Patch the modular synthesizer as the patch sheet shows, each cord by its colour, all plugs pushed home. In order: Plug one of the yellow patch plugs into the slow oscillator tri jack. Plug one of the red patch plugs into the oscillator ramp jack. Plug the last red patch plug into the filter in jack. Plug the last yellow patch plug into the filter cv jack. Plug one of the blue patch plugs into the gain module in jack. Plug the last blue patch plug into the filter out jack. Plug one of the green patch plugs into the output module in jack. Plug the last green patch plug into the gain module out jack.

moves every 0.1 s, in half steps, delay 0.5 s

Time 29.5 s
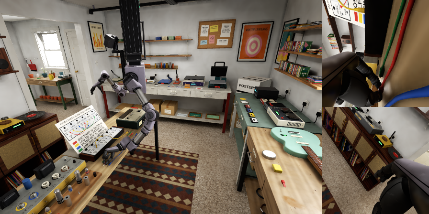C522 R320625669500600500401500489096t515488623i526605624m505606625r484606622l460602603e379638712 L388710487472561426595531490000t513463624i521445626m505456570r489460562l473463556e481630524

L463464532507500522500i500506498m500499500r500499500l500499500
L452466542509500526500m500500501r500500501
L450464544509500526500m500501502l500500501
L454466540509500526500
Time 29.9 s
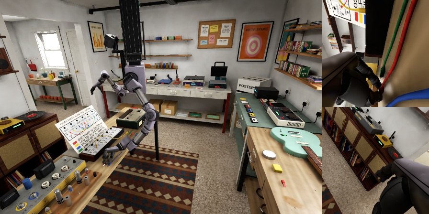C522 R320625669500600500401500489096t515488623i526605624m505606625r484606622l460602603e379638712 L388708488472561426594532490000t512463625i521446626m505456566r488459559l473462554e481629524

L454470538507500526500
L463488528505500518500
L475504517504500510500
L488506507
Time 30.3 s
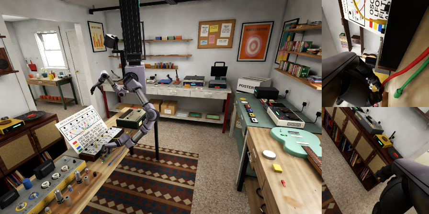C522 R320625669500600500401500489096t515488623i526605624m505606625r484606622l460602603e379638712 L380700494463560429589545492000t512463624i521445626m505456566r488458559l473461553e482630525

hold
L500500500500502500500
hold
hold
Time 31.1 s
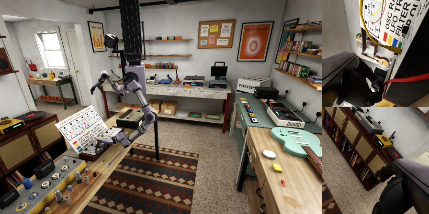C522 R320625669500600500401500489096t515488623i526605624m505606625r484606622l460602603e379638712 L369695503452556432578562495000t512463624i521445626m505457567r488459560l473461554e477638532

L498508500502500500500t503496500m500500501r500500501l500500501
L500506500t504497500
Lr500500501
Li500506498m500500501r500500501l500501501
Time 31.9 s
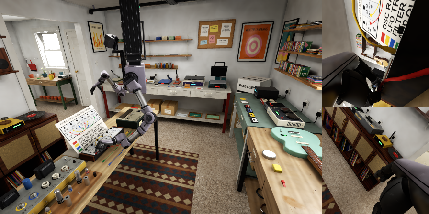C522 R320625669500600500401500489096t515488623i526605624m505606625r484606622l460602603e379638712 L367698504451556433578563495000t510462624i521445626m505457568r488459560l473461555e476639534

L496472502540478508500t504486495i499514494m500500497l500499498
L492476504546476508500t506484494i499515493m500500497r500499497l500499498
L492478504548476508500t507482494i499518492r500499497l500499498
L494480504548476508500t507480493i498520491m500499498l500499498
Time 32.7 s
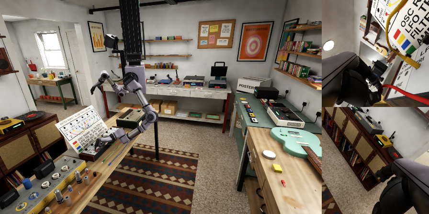C522 R320625669500600500401500489096t515488623i526605624m505606625r484606622l460602603e379638712 L368691504457572445573563525000t510462624i521447626m505457565r488458558l473461553e479638535

L496492502548476508500
L494494502548476508500t509480493i498519491
L492494504548476508500t509483494i499517492
L494498504546476506500t509485495i499515493
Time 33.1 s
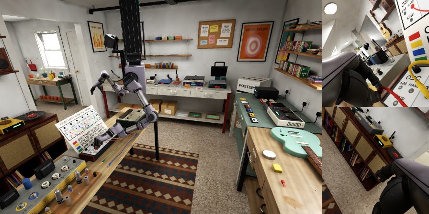C522 R320625669500600500401500489096t515488623i526605624m505606625r484606622l460602603e379638712 L366688506460586467562552559000t509462624i521447626m505455564r488457556l472460551e479640539

L496500502546476506500t509482494i499517492
L496502502548476508500t508484495i499516493
L496504504546478508500t508482494i499518492
L490510508538482506500t508479492i498520490
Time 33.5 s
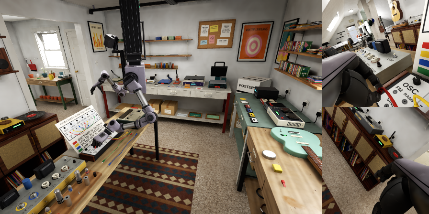C522 R320625669500600500401500489096t515488623i526605624m505606625r484606622l460602603e379638712 L365686508457590493546528584000t509462624i521447626m505455563r488457556l472460551e478640537

L482516509530484503500t508477491i498522489
L473520511518490503500t507484494i499516493
L471518513t507488497i499511496
L482510509
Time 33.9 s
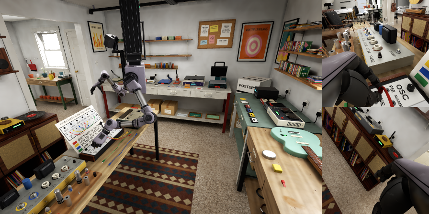C522 R320625669500600500401500489096t515488623i526605624m505606625r484606622l460602603e379638712 L363686509451585517528497596000t511462624i521447626m505455563r488457556l472460551e476637530

Li499512495
Lt505488496
L500500500
hold
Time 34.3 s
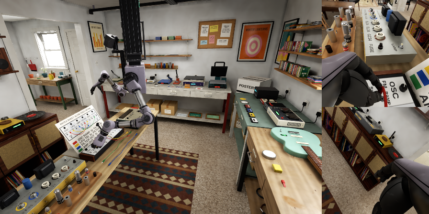C522 R320625669500600500401500489096t515488623i526605624m505606625r484606622l460602603e379638712 L359689512445578530517476596000t511462624i521447626m505455563r488457556l472460551e472639529

hold
hold
hold
hold
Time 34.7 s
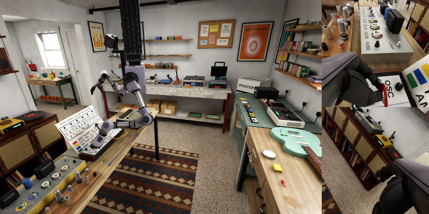C522 R320625669500600500401500489096t515488623i526605624m505606625r484606622l460602603e379638712 L357691513445578530518476595000t513463625i521446626m505455563r488457556l472460551e470642533

hold
L496502500498500502500
L494506502
L492506504498500504500
L492504502496500504500
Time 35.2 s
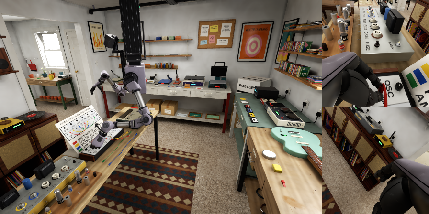C522 R320625669500600500401500489096t515488623i526605624m505606625r484606622l460602603e379638712 L357691513445578530518476596000t513463625i521446626m505455563r488457556l472460551e469642533

L496504500t503487496i499511496
L498504500500500502500
L500504500
L500506500
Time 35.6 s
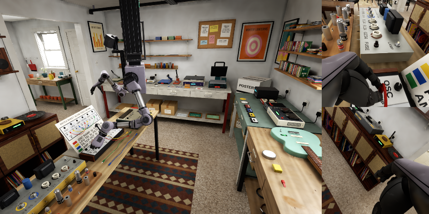C522 R320625669500600500401500489096t515488623i526605624m505606625r484606622l460602603e379638712 L356691513444578529518477596000t513463625i521446626m505455563r488457556l472460551e469643534

L500508500
L500508500
hold
L502504500t504487496i499513495
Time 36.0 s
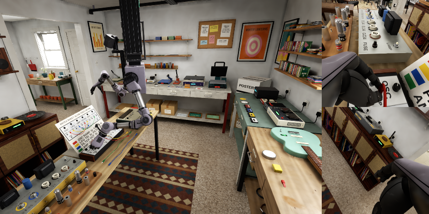C522 R320625669500600500401500489096t515488623i526605624m505606625r484606622l460602603e379638712 L355692513443577528518479596000t512463625i521446626m505455563r488457556l472460551e468645537

Lt504484495i499515494
Lt505482493i499517492
Lt505480492i499519491
Lt505476490i498522489
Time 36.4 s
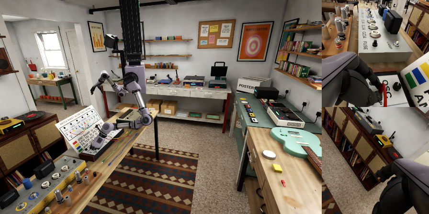C522 R320625669500600500401500489096t515488623i526605624m505606625r484606622l460602603e379638712 L355693513442577528518479596000t512463625i521446626m505455563r488457556l472460551e468645537

L500504500t506476490i498522489
L500506500
Li498522489
hold
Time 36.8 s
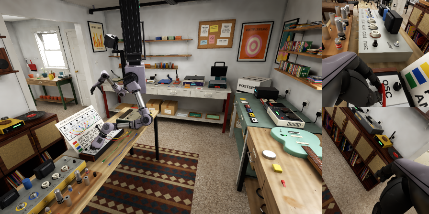C522 R320625669500600500401500489096t515488623i526605624m505606625r484606622l460602603e379638712 L355693513442577528518479596000t512463624i521447626m505455563r488457556l472460551e468645537

hold
L502508500
L502510500
L502512502t509477491
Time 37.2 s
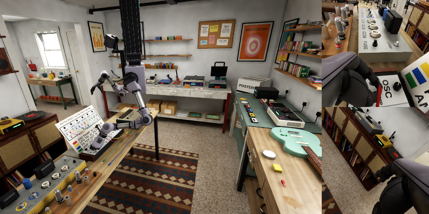C522 R320625669500600500401500489096t515488623i526605624m505606625r484606622l460602603e379638712 L355694513442577528519479596000t510462624i521447625m505455563r488457556l472460551e468645537

L502518502
L504522502
L504524502
L504524504t508477491
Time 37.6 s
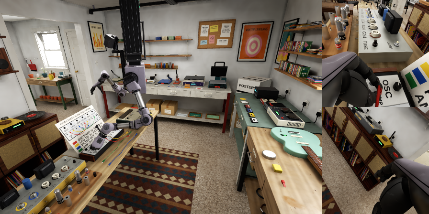C522 R320625669500600500401500489096t515488623i526605624m505606625r484606622l460602603e379638712 L355694513442577528519479596000t510462624i521448625m505455563r488457556l472460551e468645537

L498510504
Lt506487495i499512494
Lt506492498i500506497m500500501r500500501l500500501
Lt505498500i500501500m500501502r500501502l500500502
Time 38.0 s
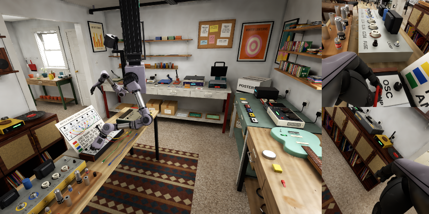C522 R320625669500600500401500489096t515488623i526605624m505606625r484606622l460602603e379638712 L355695513442577528519480596000t510461623i521450625m505455563r488457556l472460551e468645538

Lt505500500i500499500m500501504r500501503l500501503
Lt505499500m500501504r500501504l500501503
Lt505502501i500499500
Lt504502501
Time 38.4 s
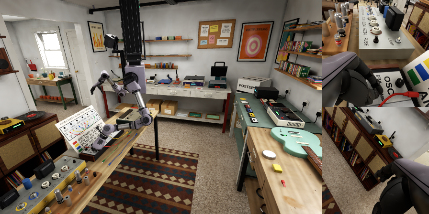C522 R320625669500600500401500489096t515488623i526605624m505606625r484606622l460602603e379638712 L355697513442577528519479596000t510455622i520456623m505455563r488457556l472460551e468646539

L496502502t503504501i500497501m500500502r500501501l500501502
L494500502t503508501i501492501m500501505r500501504l500501503
Lt503511502i501489502m500500506r500501505l500501504
L498496502t503511502l500501504
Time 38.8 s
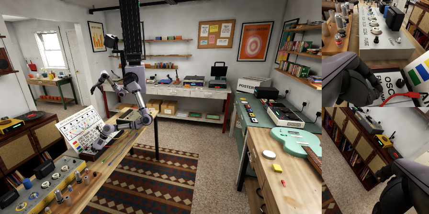C522 R320625669500600500401500489096t515488623i526605624m505606625r484606622l460602603e379638712 L356697513443577528518479596000t511456622i520452624m505456567r488458560l473461554e468646539

L508482498m500500502
L514472497t500502500i500499500l500500501
L510476498
L504482500t501499500
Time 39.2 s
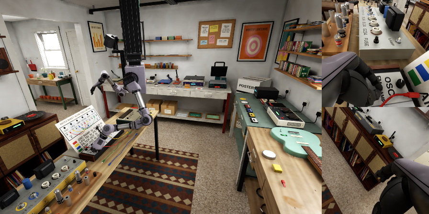C522 R320625669500600500401500489096t515488623i526605624m505606625r484606622l460602603e379638712 L355697513443577528518479596000t513459622i521447625m505457571r489459563l473462557e468646539

hold
L500498500
hold
hold
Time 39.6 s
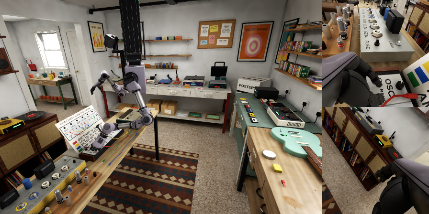C522 R320625669500600500401500489096t515488623i526605624m505606625r484606622l460602603e379638712 L357693513443577528518479596004t514467624i522440626m505457574r489460566l473463560e470644537

hold
Li500503500
Lt500497501i500506500
L498500498i500506500
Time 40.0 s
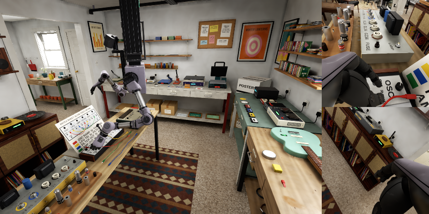C522 R320625669500600500401500489096t515488623i526605624m505606625r484606622l460602603e379638712 L357692513443577528518479596003t515467624i522440626m505457574r489459566l473462560e471643535

Lt500496500i500507499
Lt500494499
Lt500494500
hold
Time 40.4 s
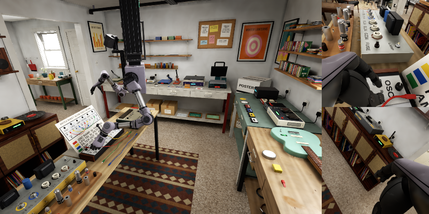C522 R320625669500600500401500489096t515488623i526605624m505606625r484606622l460602603e379638712 L357692513443577528518479596002t515466624i521442626m505457574r489460566l473462560e471643535

Lt500498500
Lt500495498i499507498m500500499l500500499
Li499506498m500500497r500500497l500500497
hold
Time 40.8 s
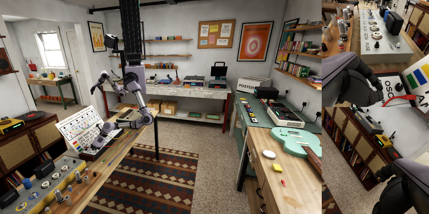C522 R320625669500600500401500489096t515488623i526605624m505606625r484606622l460602603e379638712 L357692513443577528518479596000t515461624i521449625m505457574r489459566l473462560e470643535

Lm500500497r500500497l500500497
L502504500m500500497r500500498l500499498
L502508500
L502510502r500499499
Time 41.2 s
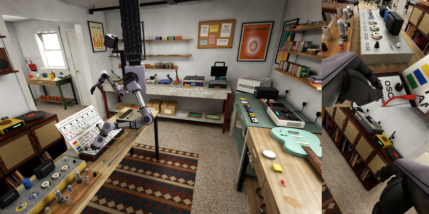C522 R320625669500600500401500489096t515488623i526605624m505606625r484606622l460602603e379638712 L357692513443577528518479596000t515459625i521449626m505457574r489459566l473462559e470643535

L502512502
L502514500r500500499
L502510500
L502508500
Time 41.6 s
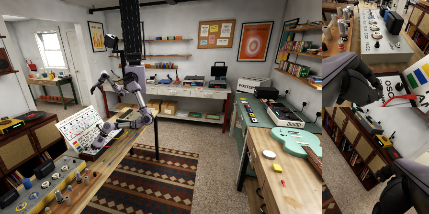C522 R320625669500600500401500489096t515488623i526605624m505606625r484606622l460602603e379638712 L357692513443577528518479596000t514459624i521450625m505457569r489459562l473462555e470643535

hold
hold
Lt501496499
hold
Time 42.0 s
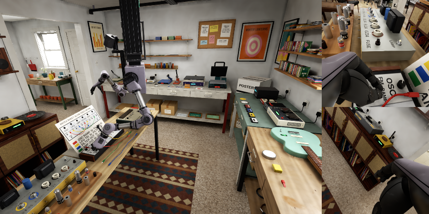C522 R320625669500600500401500489096t515488623i526605624m505606625r484606622l460602603e379638712 L357695513443577528518479596000t514459624i521450625m505457569r488459561l473461555e470644537

Li500504499
Lt500500499i500499500m500500501r500500501l500500501
Lt500506500i500493501m500500503r500501504l500501503
Lt500510500i501487501m500500505r500501505l500501504
Li502484502
Li501490500r500500502
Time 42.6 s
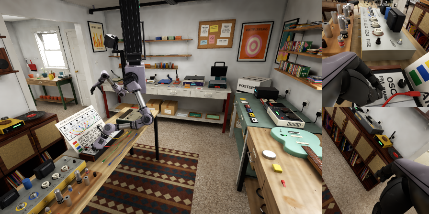C522 R320625669500600500401500489096t515488623i526605624m505606625r484606622l460602603e379638712 L358696513443577528518479596000t514460624i521450625m505457569r489459560l473461555e470644537

Li500498499m500500501
Lt501500500
hold
hold
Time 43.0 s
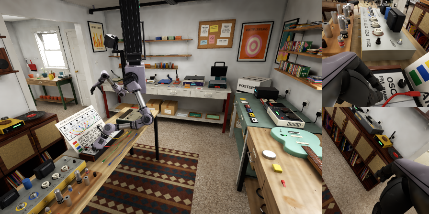C522 R320625669500600500401500489096t515488623i526605624m505606625r484606622l460602603e379638712 L358696513443577528518479596000t514465624i521445627m505457572r489460564l473462558e470644537

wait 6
L521496489t500501500i500499500
L541488480
L555478472
L559468471t500501500
L548454466494502502500
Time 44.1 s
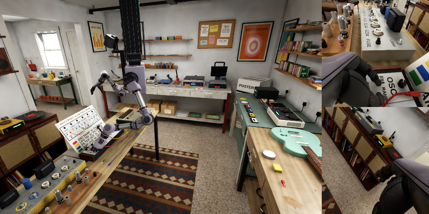C522 R320625669500600500401500489096t515488623i526605624m505606625r484606622l460602603e379638712 L358696513443577528518479596007t515469624i522438626m505457574r489460566l473462559e470644537

L522442465488504503500
L473432469482506505500
L429428473476508505500
L411426478472508505500
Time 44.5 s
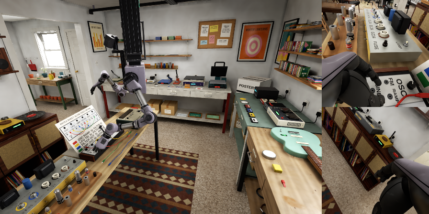C522 R320625669500600500401500489096t515488623i526605624m505606625r484606622l460602603e379638712 L365693509443577528518479596008t515470624i522437626m505457574r489460566l473462559e478635528

L409420478470508505500
L413418478472508503500
L417418482474506501500
L419412486474506501500
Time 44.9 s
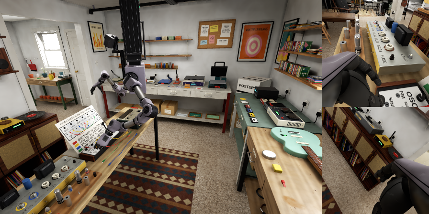C522 R321625669500600500401500489096t515488623i526605624m505606625r484606622l460602603e379638712 L369681501442578522522488597009t515471624i522437626m505457574r489460566l473462559e478611505

L422410492476508499500
L424408495476510497500
L426402499478510497500
L430400503478510497500
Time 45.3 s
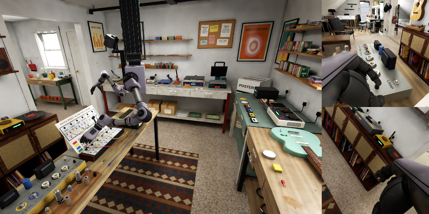C522 R320625669500600500401500489096t515488623i526605624m505606625r484606622l460602603e379638712 L350664496441580510528509596009t515471624i522437626m505457574r489460566l473462559e466620505

L436398507478512495500
L437396511478516495500
L443394515478518495500
L451392520478518495500
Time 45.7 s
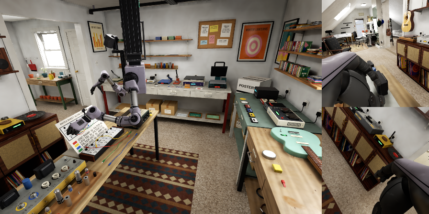C522 R320625669500600500401500489096t515488623i526605624m505606625r484606622l460602603e379638712 L332644493442582498535526590009t515471624i522437626m505457574r489460566l473462559e448634511

L455390524476518495500
L463390526476520495500
L469386531474524495500
L476386535472526497500
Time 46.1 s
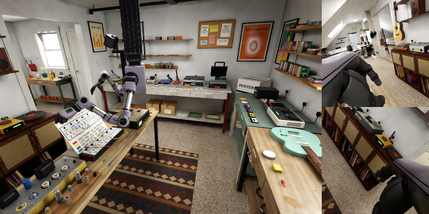C522 R320625669500600500401500489096t515488623i526605624m505606625r484606622l460602603e379638712 L318621494445583491544538581009t515471624i522437626m505457574r489460566l473462559e422640518

L484388535472524497500
L492394536472524497500
L497408532474522499500
L501432526480516501500
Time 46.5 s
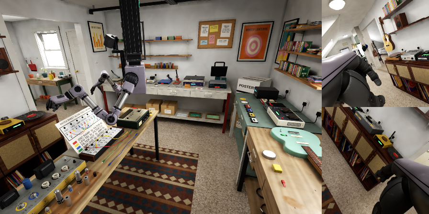C522 R320625669500600500401500489096t515488623i526605624m505606625r484606622l460602603e379638712 L308597499446583485557549566009t515471624i522437626m505457574r489460566l473462559e397635526

L501456518486510499500
L502480508494506500500
L500494502
hold
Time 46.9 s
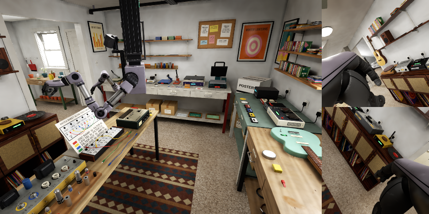C522 R320625669500600500401500489096t515488623i526605624m505606625r484606622l460602603e379638712 L304572507445581478569559543009t515471624i522437626m505457574r489460566l473462559e377622533

hold
L506524500506494498500
L514552501512490495500
L522580503518484491500
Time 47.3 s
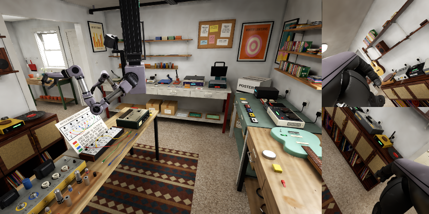C522 R320625669500600500401500489096t515488623i526605624m505606625r484606622l460602603e379638712 L304561511443578474572562529009t515471624i522437626m505457574r489460566l473462559e371616535

L526596501523480489500
L528610503525476489500
L530614505525476489500
L530614507525476489500
